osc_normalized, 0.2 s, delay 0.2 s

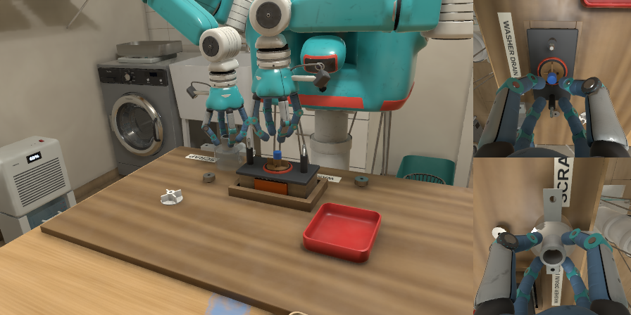R 373 -144 82, 0 -1 -100, -70 71 -1, 38, tips 0 -26 123, 25 0 123, 0 26 123, -25 0 122. L 458 15 142, -2 0 -100, 71 70 -1, 28, tips 0 21 123, 21 0 123, 0 -21 123, -21 0 123. Base. Camera 1098 285 383, -80 -45 -38, -47 88 -7

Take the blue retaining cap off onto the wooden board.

[0.066, 0.020, 0.114, 0.080, 0.000, 0.000, -0.30, 0.000, 0.000, 0.000, 0.000, 0.000, 0.000, 0.000, 0.000, 0.000, 0.000, 0.000, 0.000, 0.000, -0.001, -0.027, 0.003, -0.009, 0.000, 0.55, 0.000, 0.000, 0.000, 0.000, 0.000, 0.000, 0.000, 0.000, 0.000, 0.000, 0.000, 0.000, 0.000, 0.000, 0.000]
